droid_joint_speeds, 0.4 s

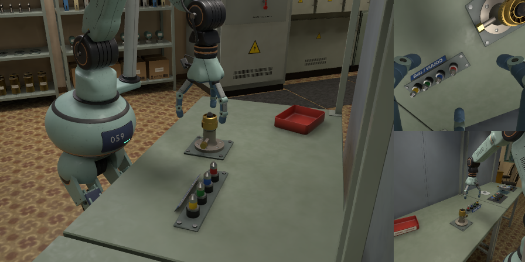R joints 6 18 96 1 57 -53, 479 -48 185, 0 0 -100, 68 74 0, 116, tips 0 -67 146, 57 33 147, -57 33 147. Torso joints 251. Base. Camera 1040 -801 546, -56 72 -41, 79 62 0

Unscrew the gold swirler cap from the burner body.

[-0.14, -0.11, 0.14, -0.04, -0.03, 2.12, 0.40, 0.000, 0.024, 0.001, -0.031, -0.018, 0.001, 0.031, -0.018, 0.001, 0.000, 0.000, 0.000, 0.000]
